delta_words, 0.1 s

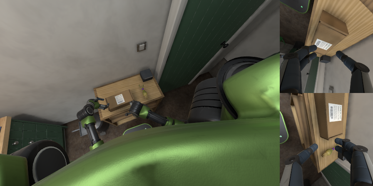R -56 828 234, -25 79 56, -32 -62 72, 44, tips 0 -31 146, 12 30 147, -12 30 147. L -301 817 265, 41 83 38, -70 2 72, 50, tips 0 34 145, 12 -33 147, -12 -33 147. Base. Camera 1027, 0 92 40, 100 0 0

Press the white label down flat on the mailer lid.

done
